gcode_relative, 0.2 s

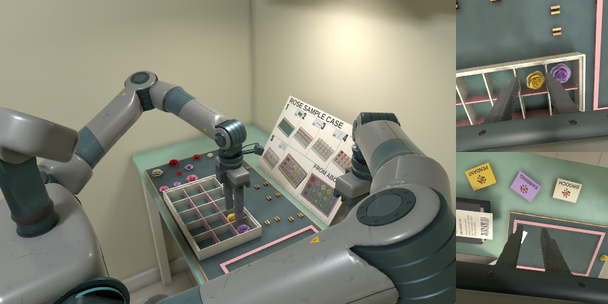R 627 -256 173, 1 0 -100, -99 13 0, 34. L 540 103 56, 0 0 -100, -14 -99 0, 52. Base. Camera 76 -581 727, 48 73 -49, 82 -57 -5

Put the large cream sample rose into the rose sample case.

T2 G91 G1 X-0.6 Y-0.4 Z0.1 A0.1 B0.1 C0.0 S51.7
